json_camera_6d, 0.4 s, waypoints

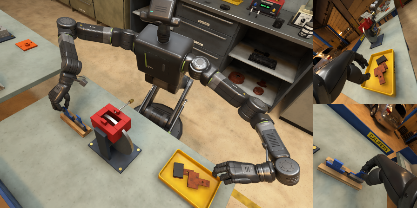R -455 22 895, -10 66 74, -60 55 -58, 0, tips 15 40 123, 24 53 125, 6 53 124, -10 41 59, -21 40 53. L 251 279 711, -46 55 69, 88 39 28, 21, tips 15 -29 124, 24 -65 125, 6 -65 125, -10 -40 66, -21 -39 60. Base. Camera 828, 10 -66 -74
{"right": {"position": [-0.455, 0.022, 0.895], "rotation": [0.791, 0.508, -0.342, -0.603, 0.552, -0.576], "gripper": 0.000, "thumb": [0.015, 0.040, 0.123], "index": [0.024, 0.053, 0.125], "middle": [0.006, 0.053, 0.124], "ring": [-0.010, 0.041, 0.059], "little": [-0.021, 0.040, 0.053]}, "left": {"position": [0.251, 0.279, 0.711], "rotation": [0.117, -0.736, 0.667, 0.878, 0.390, 0.277], "gripper": 0.021, "thumb": [0.015, -0.029, 0.124], "index": [0.024, -0.065, 0.125], "middle": [0.006, -0.065, 0.125], "ring": [-0.010, -0.040, 0.066], "little": [-0.021, -0.039, 0.060]}, "base": [0.000, 0.000, 0.000]}

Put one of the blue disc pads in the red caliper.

{"right": {"position": [-0.451, -0.005, 0.864], "rotation": [0.791, 0.508, -0.341, -0.603, 0.553, -0.575], "gripper": 0.000, "thumb": [0.024, 0.087, 0.090], "index": [0.017, 0.026, 0.109], "middle": [0.004, 0.030, 0.109], "ring": [-0.010, 0.042, 0.057], "little": [-0.021, 0.041, 0.051]}, "left": {"position": [0.250, 0.279, 0.711], "rotation": [0.117, -0.736, 0.667, 0.878, 0.390, 0.277], "gripper": 0.021, "thumb": [0.015, -0.029, 0.124], "index": [0.024, -0.065, 0.125], "middle": [0.006, -0.065, 0.125], "ring": [-0.010, -0.040, 0.066], "little": [-0.021, -0.039, 0.059]}, "base": [0.000, 0.000, 0.000]}
